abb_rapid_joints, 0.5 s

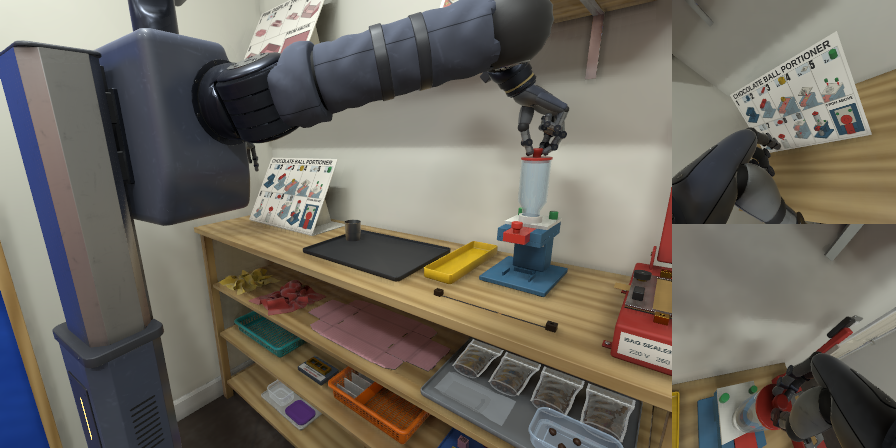R joints 116 64 -110 83 65 -83 74, 592 -517 302, 1 0 -100, 57 -82 0, 13, tips 14 30 124, 24 58 126, 6 60 125, -10 43 56, -22 42 51. L joints 53 69 -39 130 54 -96 65, 469 319 249, 1 0 -100, -95 -31 -1, 72, tips 15 12 123, 15 -105 123, 6 -44 74, -10 -40 66, -21 -39 60. Torso joints 765. Base. Camera -290 -613 348, 77 58 -25, 59 -81 -4
T_ROB_R: MoveAbsJ [115.7,64.1,-110.3,82.8,65.1,-82.7,73.6], vmax, fine, tool0;
T_ROB_R: g_MoveTo 13.4;
T_ROB_R: Set_thumb [14.2,30.5,124.2];
T_ROB_R: Set_index [24.4,58.2,125.6];
T_ROB_R: Set_middle [5.7,59.5,125.2];
T_ROB_R: Set_ring [-9.8,42.9,56.2];
T_ROB_R: Set_little [-21.9,42.2,51.1];
T_ROB_L: MoveAbsJ [52.8,68.9,-39.3,130.2,54.2,-96.4,65.2], vmax, fine, tool0;
T_ROB_L: g_MoveTo 71.8;
T_ROB_L: Set_thumb [15.1,12.4,123.0];
T_ROB_L: Set_index [14.9,-105.1,123.5];
T_ROB_L: Set_middle [6.0,-43.7,74.0];
T_ROB_L: Set_ring [-9.5,-40.0,66.0];
T_ROB_L: Set_little [-20.9,-38.7,59.9];
Set_torso [764.6];
Set_base [0.0,0.0,0.0];

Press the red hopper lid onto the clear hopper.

T_ROB_R: MoveAbsJ [115.5,64.0,-110.7,82.6,65.5,-82.3,73.5], vmax, fine, tool0;
T_ROB_R: g_MoveTo 0.3;
T_ROB_R: Set_thumb [15.8,47.3,119.3];
T_ROB_R: Set_index [22.3,49.6,122.5];
T_ROB_R: Set_middle [5.4,53.0,122.4];
T_ROB_R: Set_ring [-10.0,42.3,55.9];
T_ROB_R: Set_little [-21.5,42.3,51.1];
T_ROB_L: MoveAbsJ [53.1,68.5,-39.4,130.0,54.1,-96.8,65.2], vmax, fine, tool0;
T_ROB_L: g_MoveTo 72.3;
T_ROB_L: Set_thumb [15.1,12.9,122.3];
T_ROB_L: Set_index [14.9,-105.2,123.4];
T_ROB_L: Set_middle [6.0,-43.7,73.3];
T_ROB_L: Set_ring [-9.6,-40.0,65.8];
T_ROB_L: Set_little [-20.7,-38.7,59.9];
Set_torso [763.7];
